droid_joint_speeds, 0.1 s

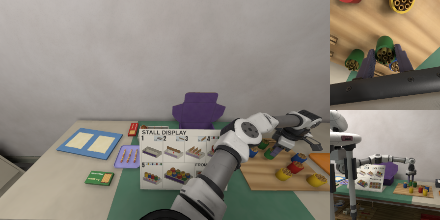R joints 37 100 109 43 69 85 -122, 610 -585 955, -1 1 -100, -69 72 1, 38. Torso joints 673. Base. Camera 258 0 1481, 81 0 -58, 0 -100 0

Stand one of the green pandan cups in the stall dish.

[-0.29, 0.26, -0.10, 0.39, -0.08, 0.12, -0.09, 0.69, 0.000, 0.000, 0.000, 0.00]
